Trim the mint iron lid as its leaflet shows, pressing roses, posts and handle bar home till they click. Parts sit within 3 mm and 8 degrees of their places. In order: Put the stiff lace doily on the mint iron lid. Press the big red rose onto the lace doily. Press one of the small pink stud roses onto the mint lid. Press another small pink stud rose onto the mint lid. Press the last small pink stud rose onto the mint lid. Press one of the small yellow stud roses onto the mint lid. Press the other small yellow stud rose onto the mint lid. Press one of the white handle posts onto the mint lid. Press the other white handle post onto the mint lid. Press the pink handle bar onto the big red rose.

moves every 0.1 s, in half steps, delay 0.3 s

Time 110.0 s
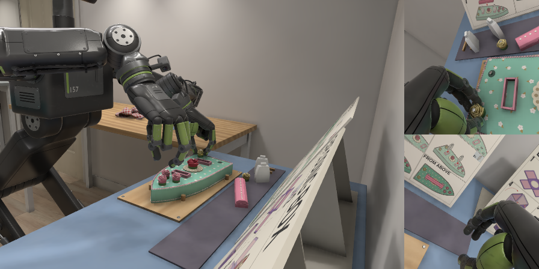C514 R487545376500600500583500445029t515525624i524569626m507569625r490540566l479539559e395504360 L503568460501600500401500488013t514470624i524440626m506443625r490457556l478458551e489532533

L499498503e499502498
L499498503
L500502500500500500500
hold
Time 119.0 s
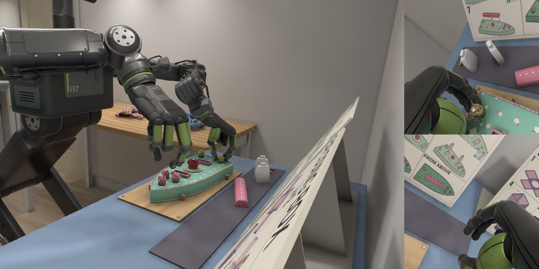C514 R487545376500600500583501445029t515525624i524569626m507569625r490540566l479539559e395504360 L518569449500600500404500471012t513470624i524441625m506444624r490457556l478458551e492512520

R492488491 L497500502t503480494i498510497m499508496
R484480475 L497498502t501495499i500502499m500502499
R472476454 Lt500502500i500499500m500499500
R463476436 L497496502t500504500i500497500m500497500
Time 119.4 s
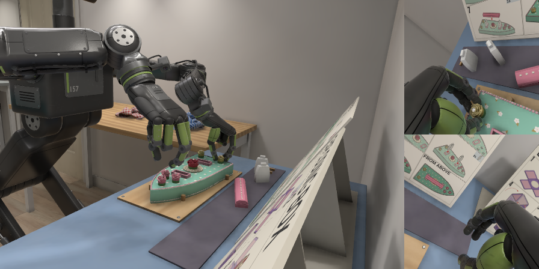C514 R487545376500600500583500445029t515525624i524569626m507569625r490540566l479539559e395504360 L518569450501600499404500471012t513470624i524441625m506444624r490457556l478458551e492512520

R458488429 Lt500506500i500494500m500491500r500501501l500500501
R459506434 L499492503t501506500i499492500m500488500r500502504l500502504
R468518452 L499480503t502502500i499494500m500491500l500501503
R482520473 L502466503t502503500i500494500m500493500r500501506l501502505
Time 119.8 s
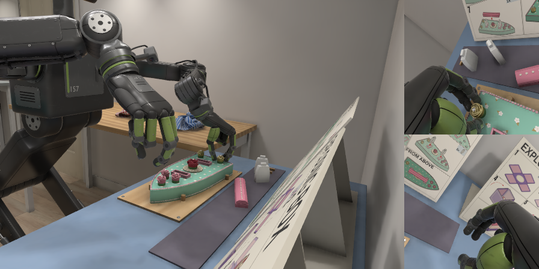C514 R481540364500600500583500445029t515525624i524569626m507569625r490540566l479539559e387503358 L518568449500600500404500471018t513473624i524438625m506441625r490457556l478458551e492512520

R493512490 L507448500t501508500i500490500m500490500l500500503
L517438496500502500500r500500502l500500503
L545454485500504500500i500494500r500500502l500500502
L572480474501504502500r500500502e489484464
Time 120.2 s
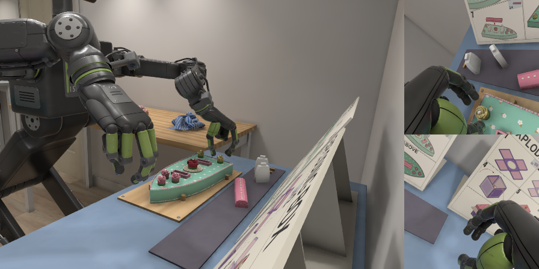C514 R475544355500600501583501445029t515525624i524569626m507569625r490540566l479539559e379505357 L518563450501600500404500471033t515478624i524430625m506429625r490459561l478460556e492510520

L586494470500506500500i500499500e488494456
R498498501 L586498470499506498500r500500502l501500501e483500449
L581504473499506498500
L569510478r500501501
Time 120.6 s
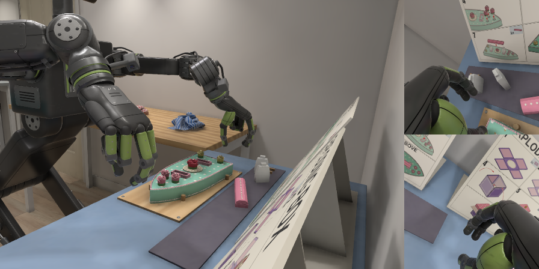C514 R475545354500600500583500445029t515525624i524569626m507569625r490540566l479539559e378505357 L530555445500600501404500474048t515485624i524422625m506422625r490459564l478460558e491505516

L542522487499502498500l500501501
L517526496
L504516502
L499504503
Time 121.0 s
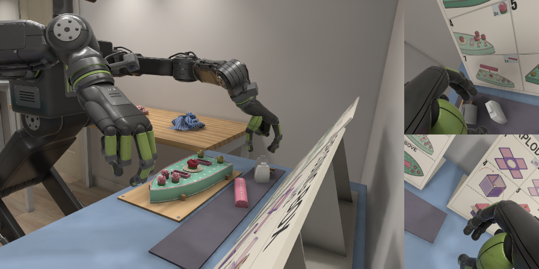C514 R475545354500600500583500445029t515525624i524569626m507569625r490540566l479539559e378505357 L546557439499600501403499477049t515485624i524421625m506422625r490460566l479460559e487506504

hold
hold
L499516503500502500500
L501534502
L499546503
